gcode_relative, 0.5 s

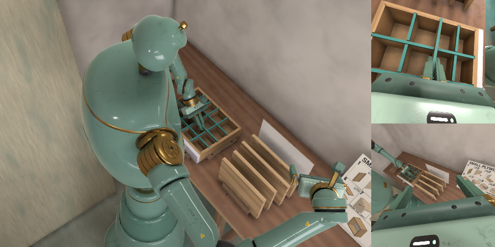R 458 -334 570, 28 79 -55, 94 -34 -1, 110. L 290 248 51, 30 -58 -76, -89 -47 0, 5. Base. Camera -49 -840 1566, 14 59 -80, 98 -18 4

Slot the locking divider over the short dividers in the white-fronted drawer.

T2 G91 G1 X0.4 Y-0.9 Z-7.3 A0.0 B0.0 C0.0 S0.2
